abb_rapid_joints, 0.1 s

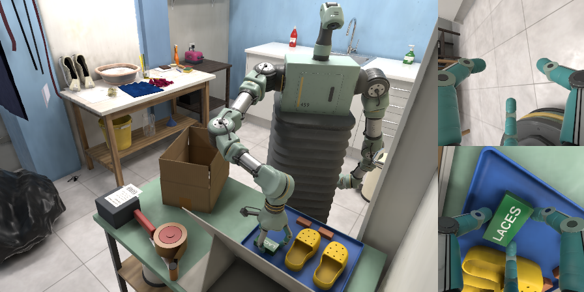R joints 71 26 -87 76 -135 97 53, 562 -158 803, 0 0 -100, -85 52 0, 61, tips 0 -39 146, 33 19 146, -33 19 146. L joints -11 23 -107 32 -83 36 58, -312 293 454, -78 -12 -61, 19 88 -42, 80, tips 0 48 147, 41 -24 146, -42 -24 146. Torso joints 377. Base. Camera 1233 -235 1544, -86 -12 -50, -15 99 1
T_ROB_R: MoveAbsJ [71.3,26.0,-87.2,75.8,-134.7,96.9,52.6], vmax, fine, tool0;
T_ROB_R: g_MoveTo 61.0;
T_ROB_R: Set_thumb [0.0,-38.7,146.4];
T_ROB_R: Set_index [33.0,19.2,146.4];
T_ROB_R: Set_middle [-33.4,19.5,146.2];
T_ROB_L: MoveAbsJ [-11.4,22.7,-107.4,31.9,-82.8,36.2,57.6], vmax, fine, tool0;
T_ROB_L: g_MoveTo 80.0;
T_ROB_L: Set_thumb [0.0,48.4,146.6];
T_ROB_L: Set_index [41.1,-24.0,146.4];
T_ROB_L: Set_middle [-41.6,-23.9,146.5];
Set_torso [377.1];
Set_base [0.0,0.0,0.0];

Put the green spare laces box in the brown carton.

T_ROB_R: MoveAbsJ [71.3,26.1,-87.2,75.9,-134.7,96.9,52.7], vmax, fine, tool0;
T_ROB_R: g_MoveTo 53.1;
T_ROB_R: Set_thumb [0.0,-33.7,146.4];
T_ROB_R: Set_index [29.0,17.2,146.4];
T_ROB_R: Set_middle [-29.4,17.5,146.2];
T_ROB_L: MoveAbsJ [-11.4,22.7,-107.5,32.0,-82.8,36.1,57.8], vmax, fine, tool0;
T_ROB_L: g_MoveTo 80.1;
T_ROB_L: Set_thumb [0.0,47.6,146.7];
T_ROB_L: Set_index [41.2,-24.0,146.3];
T_ROB_L: Set_middle [-41.5,-23.8,146.5];
